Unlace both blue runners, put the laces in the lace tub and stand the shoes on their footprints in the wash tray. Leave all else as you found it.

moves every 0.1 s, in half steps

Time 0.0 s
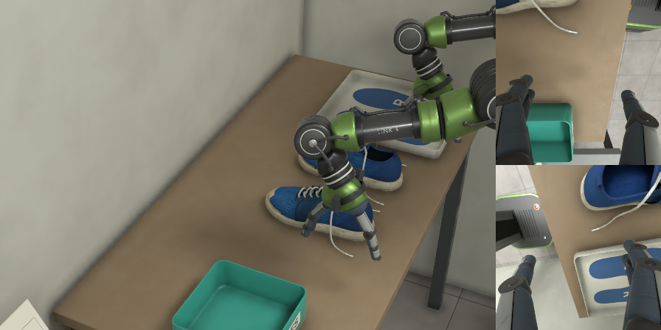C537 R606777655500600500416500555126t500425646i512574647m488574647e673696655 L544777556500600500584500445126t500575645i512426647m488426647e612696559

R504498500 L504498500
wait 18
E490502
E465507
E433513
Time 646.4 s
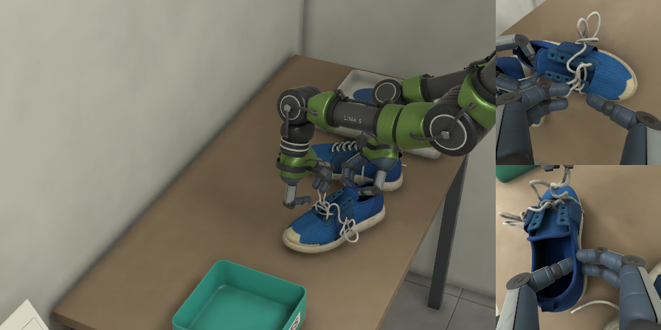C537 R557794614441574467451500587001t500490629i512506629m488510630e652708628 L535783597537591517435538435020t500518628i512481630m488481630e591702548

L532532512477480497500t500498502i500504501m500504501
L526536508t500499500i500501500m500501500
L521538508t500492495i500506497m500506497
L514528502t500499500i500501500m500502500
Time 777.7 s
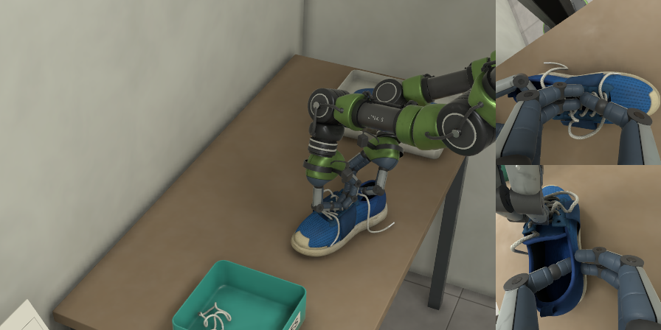C537 R557794615442574467451500587001t500489628i512504628m488509631e652708628 L550788595540592494422530446000t500510628i512498629m488497631e598704550

L489492500
L487490501t500496498i500503499m500505497
L485490505t500496498m500506497
L481490506t500496498i500503498
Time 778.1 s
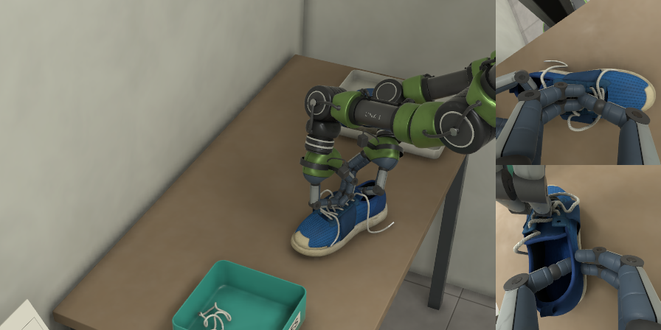C537 R557794615442574467451500587001t500489628i512504628m488509631e652708628 L548787596540592494422530446000t500508627i512500629m488499630e597703550

L480490509t500496498i500504498m500505497
L479490512t500495498
L481490511t500495497i500505498m500505497
L486494508t500494497m500505497
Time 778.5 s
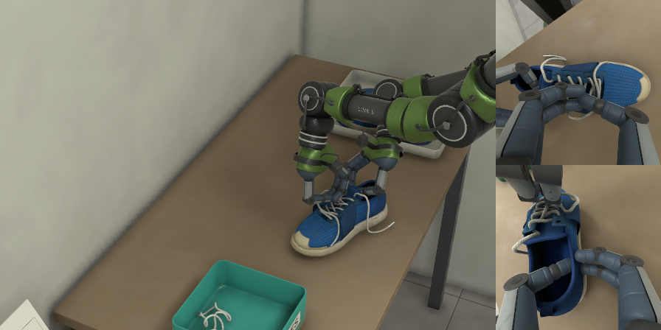C537 R557794615442574467451500587001t500489628i512504628m488509631e652708628 L545785598540592494422530446000t500507627i512500629m488500629e594701553

Li500505497m500506496
Lt500493496i500506497
Lm500507497
Li500503497m500503497
Lt500497499i500500499m500500499
Lt500501501i500497501m500496500
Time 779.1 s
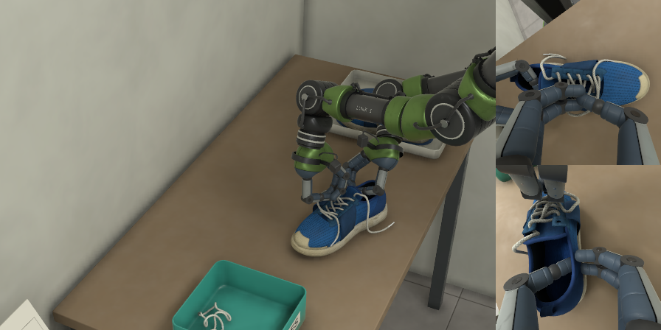C537 R557794615442574467451500587001t500489628i512504628m488509631e652708628 L544785598540592494422530446000t500506627i512500629m488500629e593701553

Lt500502501i500497501
hold
Lt500504501i500496501m500496501
Lt500510502i500488501m500488501
Lt500515501i500483500m500480501
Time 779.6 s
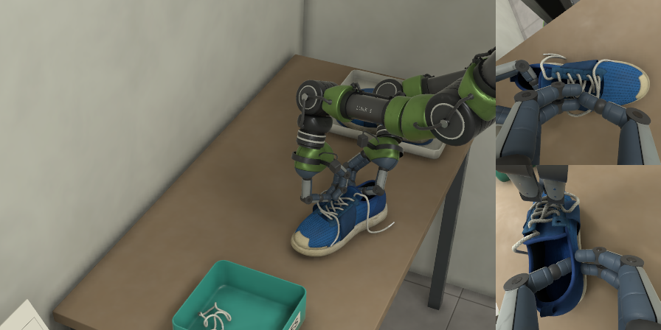C537 R557794615442574467451500587001t500489628i512504628m488509631e652708628 L544785598540592494422530446000t500511629i512494631m488494630e593701553

Lt500515501i500483500m500481500
Li500486500
hold
hold
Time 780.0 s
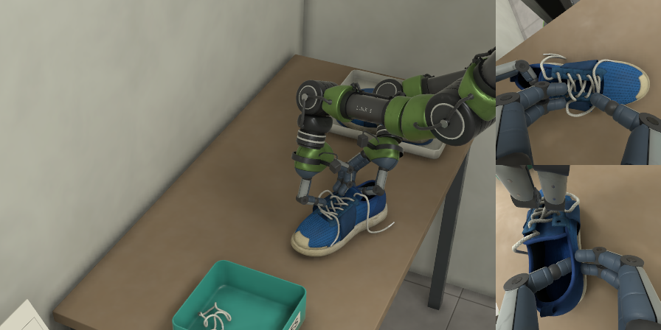C537 R557794615442574467451500587001t500489628i512504628m488509631e652708628 L544785598540592494422530446032t500525630i512477631m488476630e593701553

hold
L504500498
L506500499
L506490504
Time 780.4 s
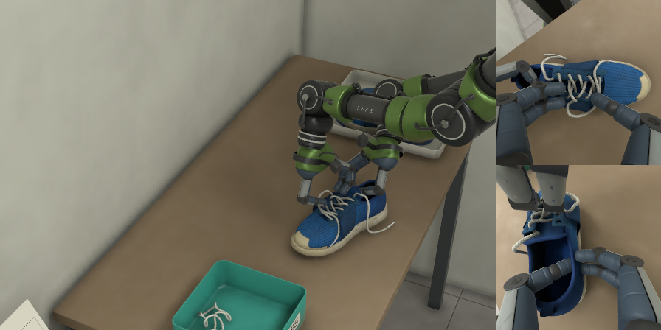C537 R557794615442574467451500587001t500489628i512504628m488509631e652708628 L545785598540592494422530446034t500526630i512475631m488475630e594701553

L503474507
L501462506504498500500
L497456503513496501500
L498462495522492501500
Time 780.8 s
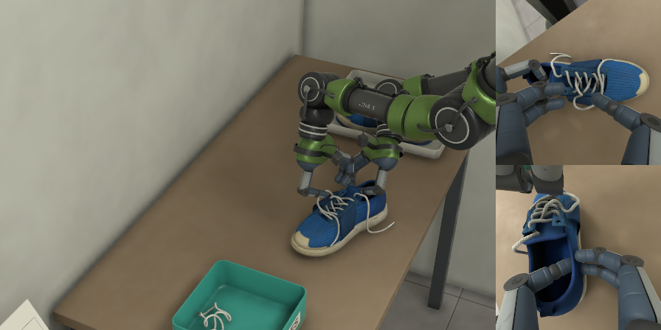C537 R557794615442574467451500587001t500489628i512504628m488509631e652708628 L545780600539592498422532446034t500526630i512475631m488475630e595702552

L498472486532488503500
L501478482538486502500
L502482479543486503500
L502486484534488502500
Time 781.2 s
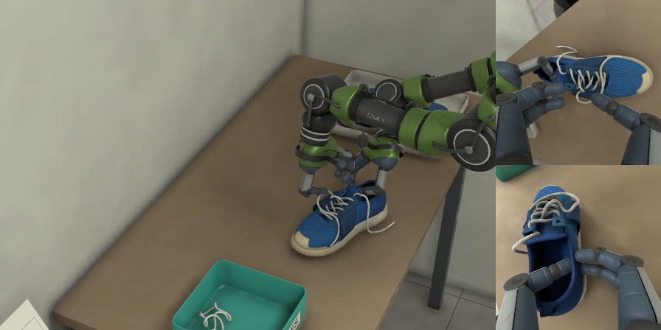C537 R557794615442574467451500587001t500489628i512504628m488509631e652708628 L545776598537591519426542448034t500526630i512475631m488475630e601706542

hold
L500496496509496500500
hold
L500500500502500499500
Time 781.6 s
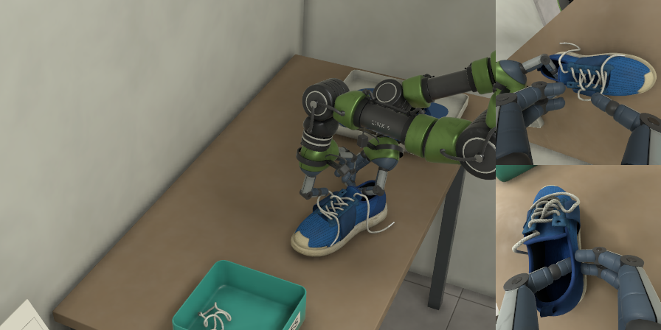C537 R557794615442574467451500587001t500489628i512504628m488509631e652708628 L545775597536589526427545449034t500526630i512475631m488475630e604708538

hold
hold
L503512492485506496500t500494500i500506500m500506500
L506526489473512493500t500491500i500509500m500509500
L505536487460516489500t500495498i500504499m500503499
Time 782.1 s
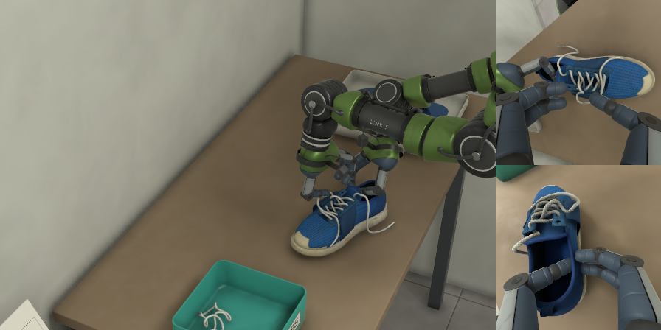C537 R557794615442574467451500587001t500489628i512504628m488509631e652708628 L545777596539590520426543448026t500522630i512479631m488479631e602707540

L505538487457516487500t500497500i500502500m500502500
L506540484455516487500t500495500i500505500m500505500
L507538486458516488500t500496501i500505501m500504501
L512532492467512491500t500496500i500505500m500505500
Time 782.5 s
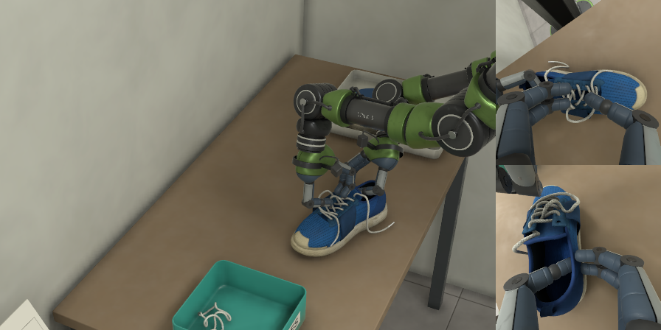C537 R557794615442574467451500587001t500489628i512504628m488509631e652708628 L546783594545589498425537446018t500517629i512483631m488483630e594702550

L518526501478510495500t500497498i500503499m500502499
L521520508488506497500t500490494i500507496m500507496
L522518510t500498499i500502499m500502499
L521516512t500495498i500504498m500504499
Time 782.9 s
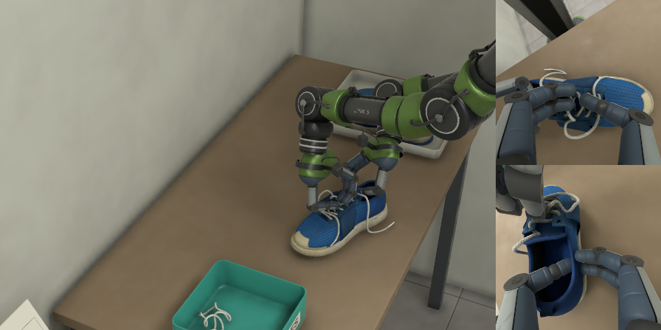C537 R557794615442574467451500587001t500489628i512504628m488509631e652708628 L548787594548586484423533445005t500510626i512488629m488488629e591699556

L520516511t500505503i500498502m500498502
Lt500504503
Lt500505503m500497503
Lt500504504m500496503
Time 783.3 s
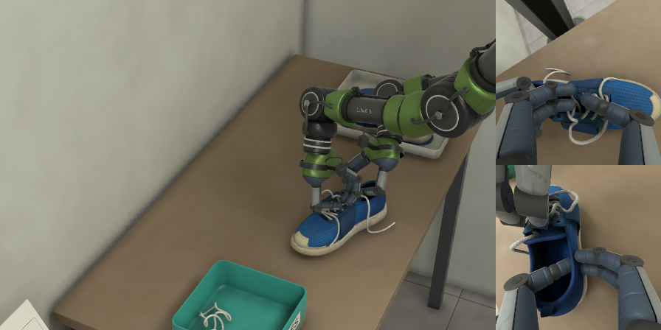C537 R557794615441574468451500587001t500489628i512504628m488509631e652708628 L551788595547586484423532445006t500511627i512488630m488489628e592699557

L505508502t500505504m500496503
L505508502m500496503
Lt500505504m500495503
Lt500506505m500495504
hold
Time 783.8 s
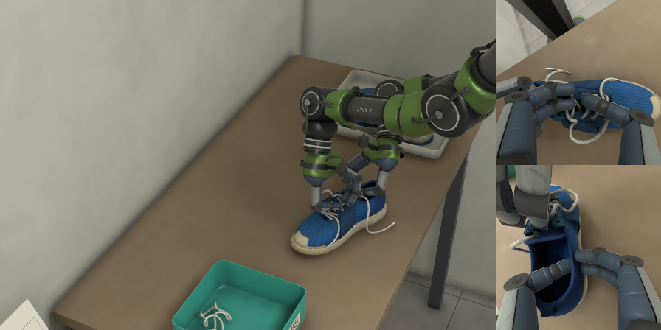C537 R558794615441574468451500587001t500489628i512504628m488509631e652708628 L551788595547587484423532445007t500512628i512487630m488489630e592699557

Lt500498503i500505500m500503502
Lt500497502
Lt500496501m500504501
Lt500502500i500505500m500505500
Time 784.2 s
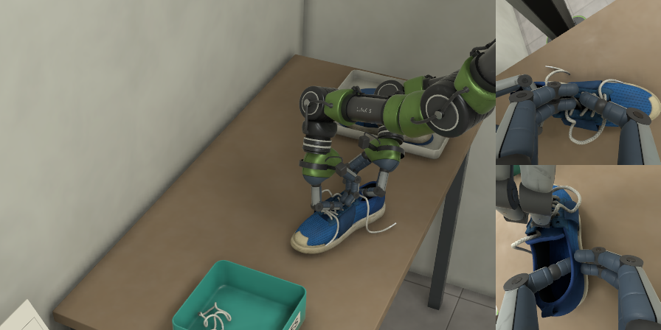C537 R558795615441574468451499587001t500489628i512504628m488509631e653708627 L550788595547587484423532445002t500510629i512492630m488491631e591699557

Li500505500m500506499
Li500505500m500501500
Li500505500
Lt500499500i500501499m500502499
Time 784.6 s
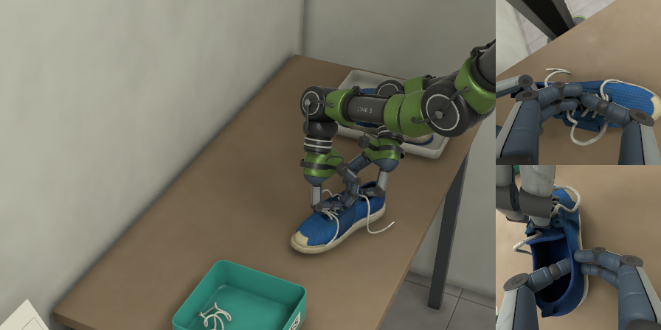C537 R558795615441574468451499587001t500489628i512504628m488509631e652708627 L551788596547587484423532445000t500512628i512497631m488492630e592699557

Lt500493496i500505496m500507496
Lt500487492i500509493m500512494
Lt500486491i500510493m500513493
hold
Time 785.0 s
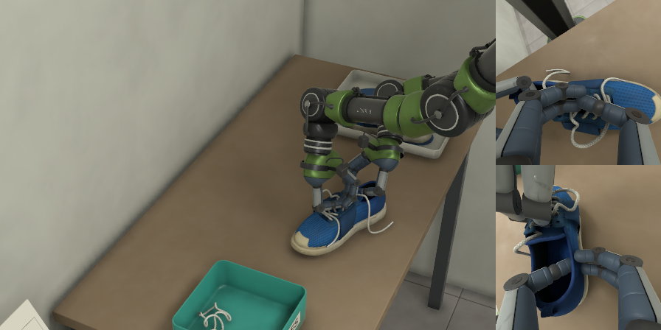C537 R558795615441574468451500587000t500489628i512503628m488509631e652708627 L551789596548586484423532445000t500505624i512501627m488499627e592699557

Lt500491495i500508496m500509496
hold
Lt500492496i500509496
Lt500491495i500509495m500508496
hold
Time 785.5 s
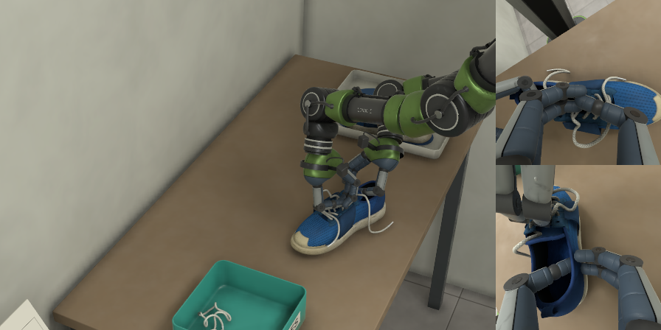C537 R557795615441574468451499587000t500489628i512503628m488509631e652708627 L551789596548586484423532445000t500504624i512502628m488500627e592699557

Li500509494
Lt500491494m500509495
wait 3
L500502496
L498500496
L496498495
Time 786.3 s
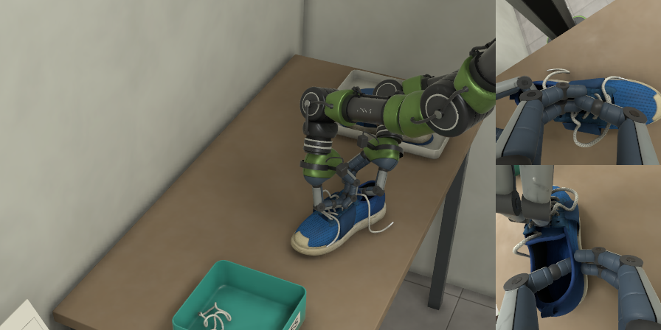C537 R557794615442574467451500587000t500489628i512504628m488509631e652708628 L551789596548586484423532445000t500504624i512502628m488500628e592699557

L494496496
L492492497i500510494
L490490498t500491494
L487488501
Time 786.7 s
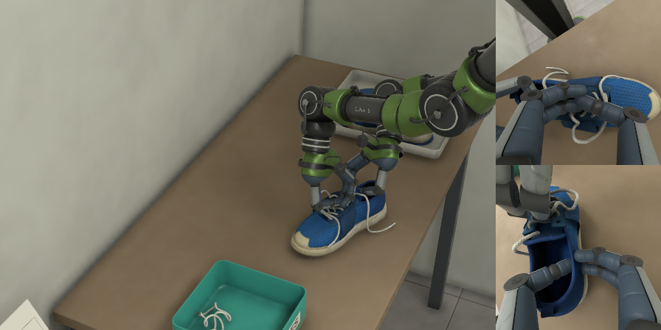C537 R557794615442574467451500587000t500489628i512504628m488509632e652708628 L550788595548586484423532445000t500504624i512502628m488501628e591699557

L484488503t500490494
L479488507m500509495
L476488511
L475488513
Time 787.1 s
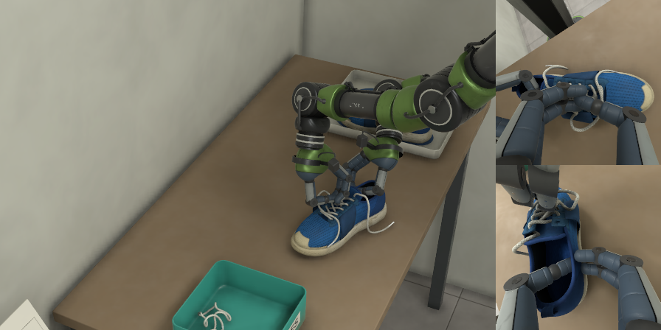C537 R557794615442574467451501587000t500489628i512504628m488509632e652708628 L546786597548586484423532445000t500503625i512502628m488501628e589697559

L483490510m500509494
hold
Lm500509494
hold
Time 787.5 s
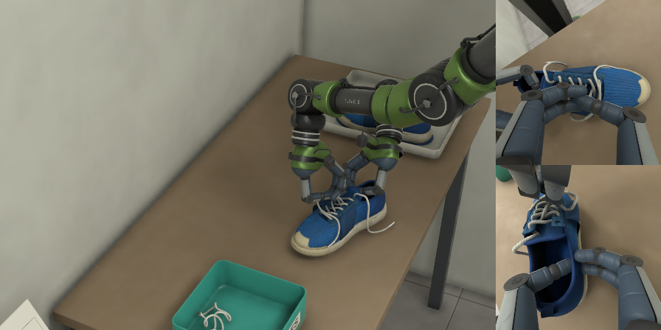C537 R557794615442574467452501587001t500489628i512504628m488509632e652708628 L545785598548586484423532445000t500503625i512502628m488501628e587695560

R502498499500500500500
hold
hold
hold
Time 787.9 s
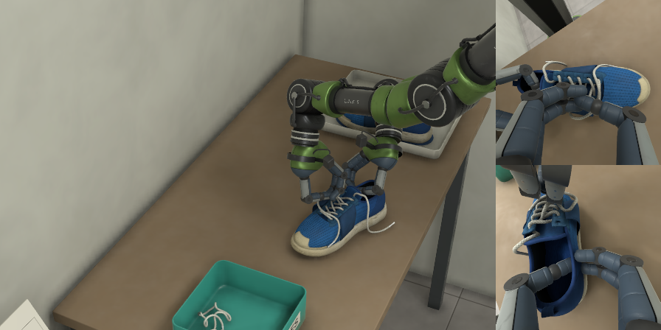C537 R557794615442575467451501587001t500489628i512504628m488509632e652708628 L544785598548586484423532445000t500503625i512502628m488501628e587695560

hold
hold
hold
Lt500496499i500501498m500502498
R500500500 Lt500499500i500499499m500500499
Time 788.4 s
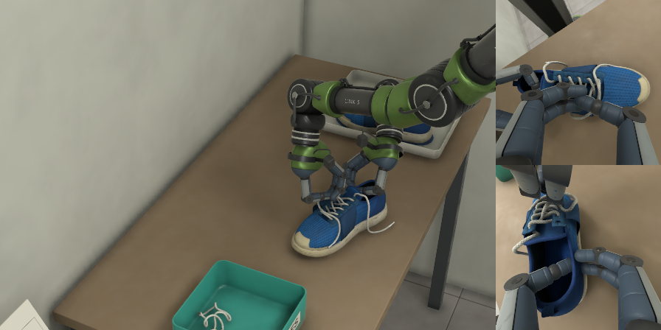C537 R557794615442574467451501587001t500489628i512504629m488509632e652708627 L545785598548586484423532445000t500504625i512502629m488501629e587695560

Lt500501501i500497500m500498500
Lt500496497i500506497m500505497
Lt500490492i500512493m500510493
L501498497503498501500m500511493
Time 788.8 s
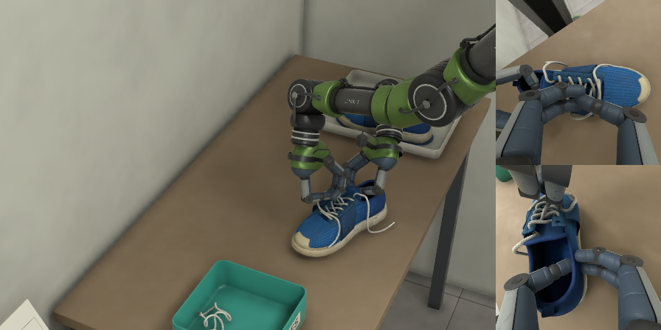C537 R557794615442574467451501587001t500489628i512504629m488509632e652708628 L545785598548586484423532445000t500504625i512501629m488500629e587695560

R504506498501500502500 L500488496515494504500t500496497i500503497m500503497
R505512498501502502500 L501474493529488507500t500510503i500489501m500488501
R505514498 L502464490539482509500t500515504i500477502m500483501
L503458488544480511500t500520505i500480502m500479502
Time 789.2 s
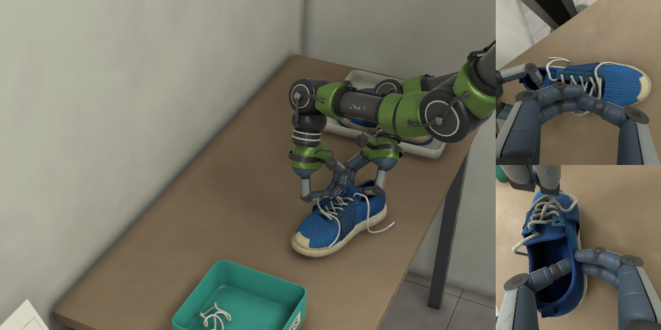C537 R557794615441574467452500588001t500489628i512504629m488509632e652708628 L544782598546589497425537445000t500509626i512494629m488493629e592701552

L501458488547480512500i500483501m500484502
L500460491546480510500i500491501
L499470494534486507500
hold
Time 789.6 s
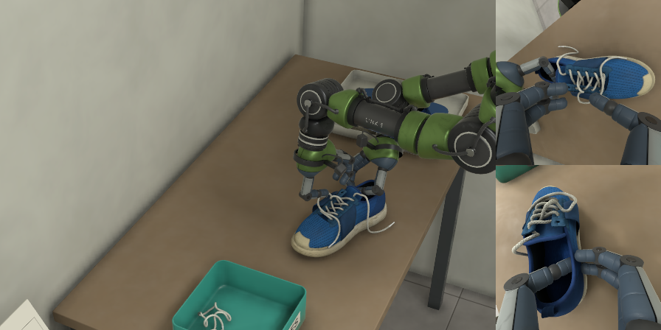C537 R557794615441574467452501588001t500489628i512504628m488509632e652708628 L544776597539589523428545448029t500524629i512478631m488478630e602707540

hold
hold
hold
hold
Lt500492506i500508503m500508503
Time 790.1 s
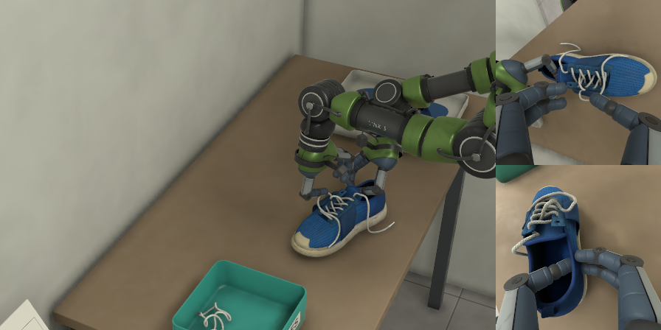C537 R557794615441574467452501588001t500489628i512504628m488509632e652708628 L544775597539588526428547448030t500524629i512477631m488477630e603707539

hold
Li500508503m500508503
Lt500492505i500508503m500508503
Lt500492504i500508502m500508502
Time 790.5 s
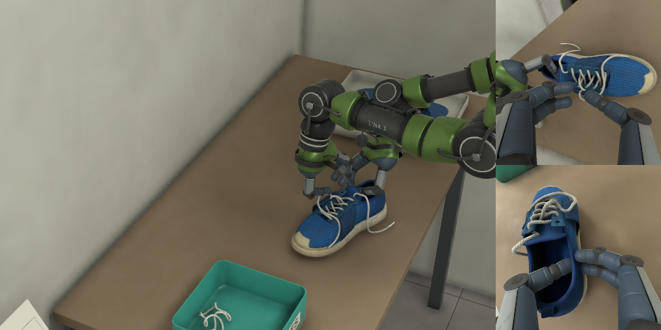C537 R557794615441574467452501588001t500489628i512504628m488509632e652708628 L544775597539588526428547448013t500516636i512485635m488485634e603707539

Lt500491504i500508502m500508502
Lt500498505i500508502m500508502
Lt500503506i500506502m500506502
Lt500505505i500503503m500503503
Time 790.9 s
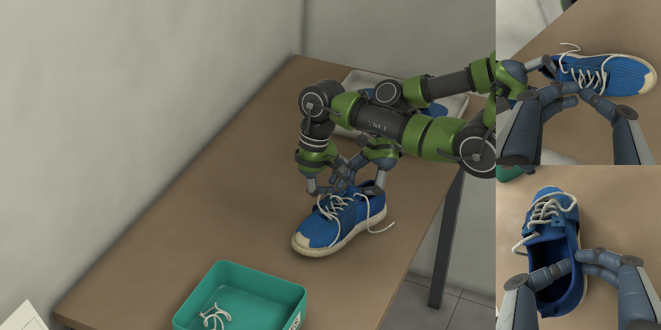C537 R557794615441574467452501588001t500489628i512504628m488509632e652708628 L544775597539588526428547448000t500511642i512494638m488494637e603707539

Li500500504m500499504
Li500497504m500497504
Li500496504m500496504
Li500495504m500496504
Li500495504m500496504
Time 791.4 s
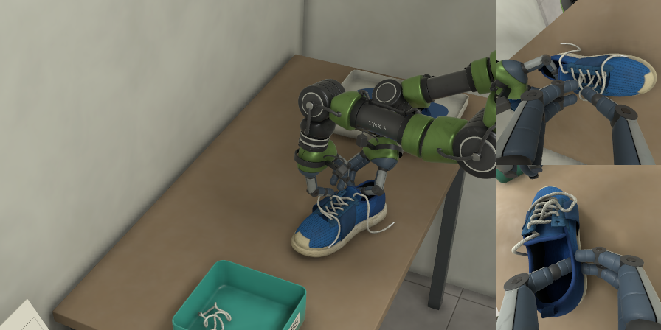C537 R557794615441574467452501588001t500489628i512504628m488509632e652708628 L544775597539588526428547448005t500514645i512492643m488492642e603707539

Li500490503m500489503
Li500491502m500491502
hold
hold
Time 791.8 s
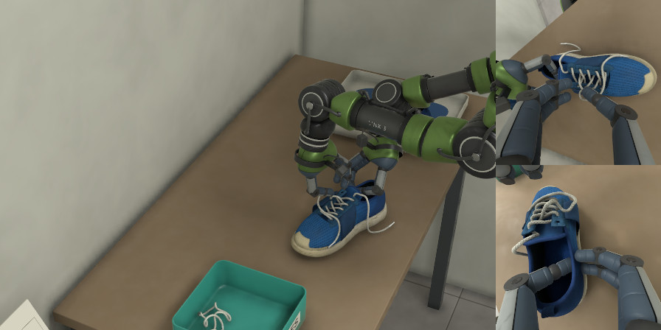C537 R557794615441574467452501588001t500489628i512504628m488509632e652708628 L544775597539588526428547448015t500514645i512482647m488482646e603707539

hold
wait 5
Lt500498500i500510500m500510500
hold
Lt500499500i500510500m500510500
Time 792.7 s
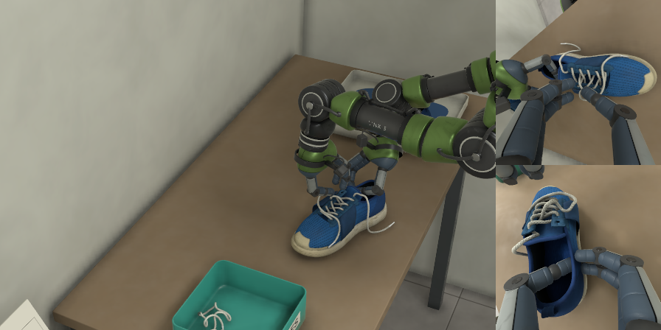C537 R557794615441574467452501588001t500489628i512504628m488509632e652708628 L544775597539588526428547448009t500513645i512486647m488487647e603707539

hold
hold
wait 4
L504506498486502502500
L505510496472504506500
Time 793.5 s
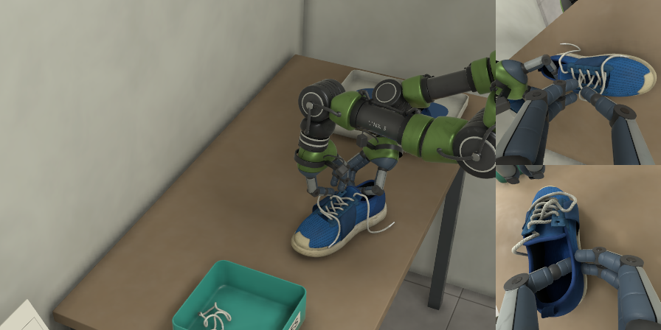C537 R557794615441574467452501588001t500489628i512504628m488509632e652708628 L544775597539589525428546448004t500513645i512492647m488492647e603707539

L506514495461508506500
L506516495458508508500
L506516495455510507500
L506516495454510510500
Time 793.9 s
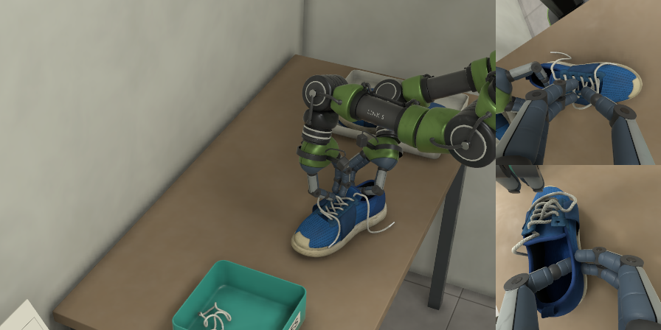C537 R557794615441574467452501588001t500489628i512504628m488509632e652708628 L545778595536593503424531442004t500513645i512492647m488492647e600705545

L506514495456510509500
L509516496459508507500
L511516500469506505500
L514516502480504505500
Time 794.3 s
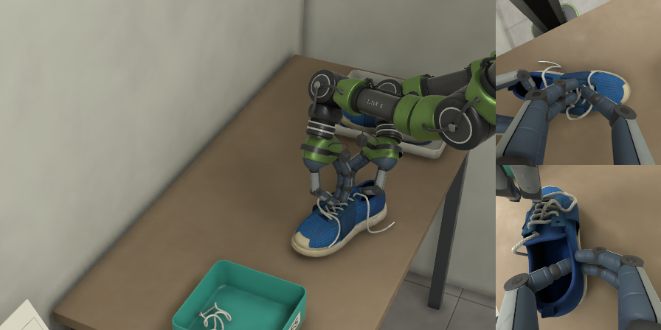C537 R557794615441574467452501588001t500489628i512504628m488509632e652708628 L546780594532593482421516441004t500513645i512492647m488492647e597702553

L516514506488502503500
L517514508
L516512510
L513512509
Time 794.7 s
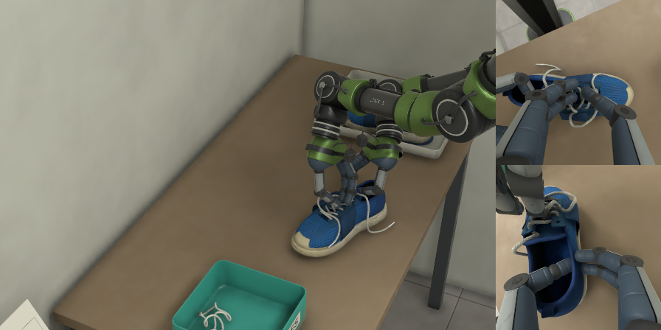C537 R557794615441574467452501588001t500489628i512504628m488509632e652708628 L548783595530592475420510441004t500513645i512492647m488492646e597701556

L510512508
L509514505
hold
L504508500
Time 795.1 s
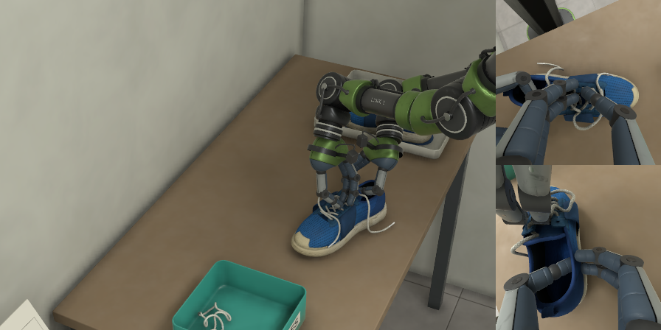C537 R557794615441574467452501588001t500489628i512504628m488509632e652708628 L550784596530592475420510441002t500513645i512492647m488495645e597700557

hold
hold
Lt500492498i500508495m500507495
Lt500479491i500509495
Li500508495
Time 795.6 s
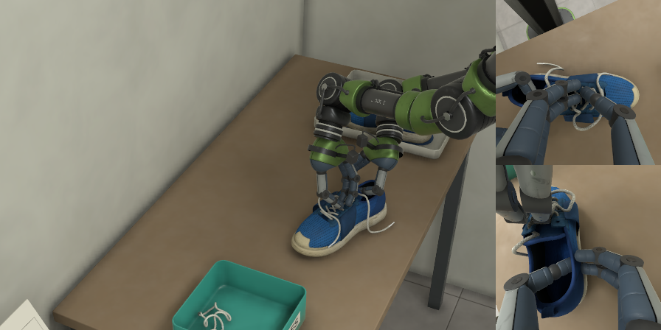C537 R557794615441574467452501588001t500489628i512504628m488509632e652708628 L550785596530592475420510441000t500510645i512497644m488499642e597700557

Li500506495m500504497
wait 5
L504502500
L502500499
L502498499
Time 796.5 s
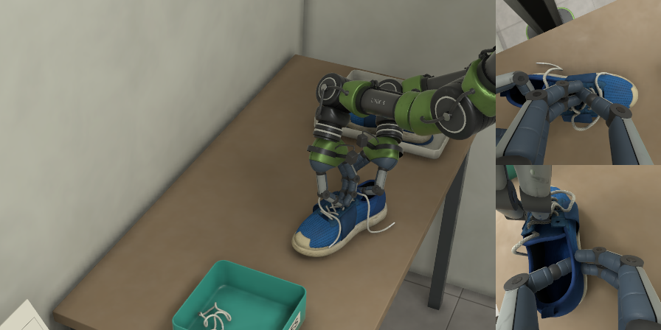C537 R557794615441574467452501588001t500489628i512504628m488509632e652708628 L549785596530592475420510441000t500505643i512498641m488498641e597700557

L501496497
L499494498
L497492497
L494488496
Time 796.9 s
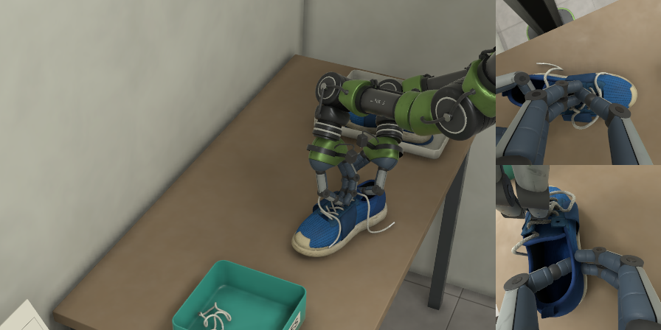C537 R557794615441574467452501588001t500489628i512504628m488509632e652708628 L549784596530592475420510441000t500503642i512497642m488497642e597701557

L489488496m500505497
L486486498
L484484498
L481484502
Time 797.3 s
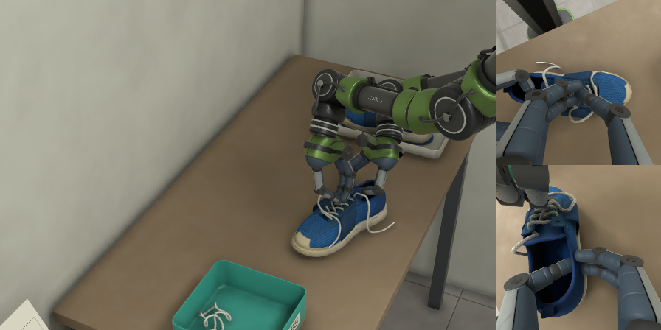C537 R557794615441574467452501588001t500489628i512504628m488509632e652708628 L547782596530592475420510441000t500503642i512497642m488497641e596700557

L483486506
L487490506
hold
hold
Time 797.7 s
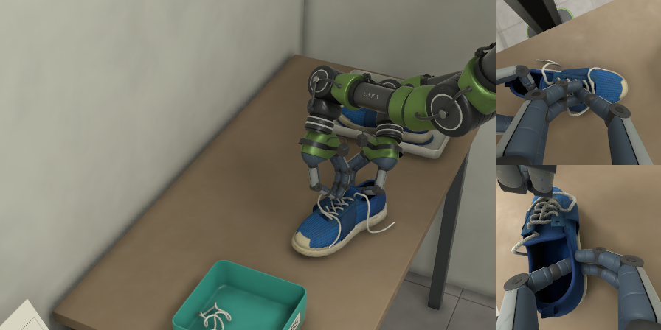C537 R557794615441574467452501588001t500489628i512504628m488509632e652708628 L545780597530592475420510441000t500503642i512497642m488497641e594699558

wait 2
Lt500517503i500489505m500488505
hold
Lt500517503m500489505
Lt500510501
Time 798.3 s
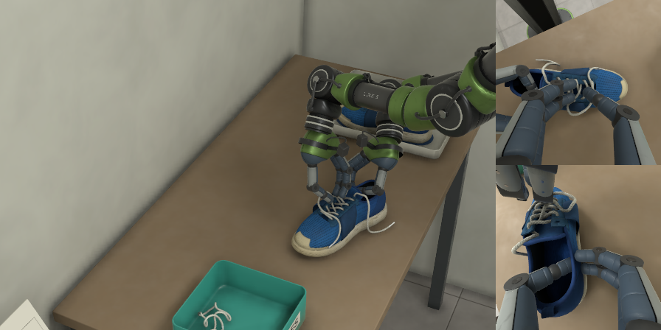C537 R557794615441574467452501588001t500489628i512504628m488509632e652708628 L545780597530592475420510441010t500515645i512489646m488488645e594699558

hold
Li500499500
hold
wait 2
L508500488
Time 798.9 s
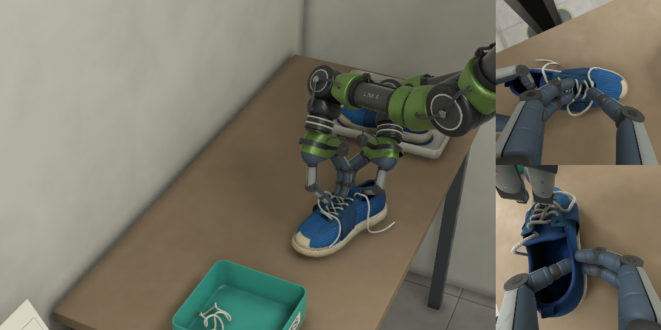C537 R557794615441574467452501588001t500489628i512504628m488509632e652708628 L545780597530592475420510441019t500522645i512486647m488486647e594699558

L514500478
L520502471
L520504471
L515508480
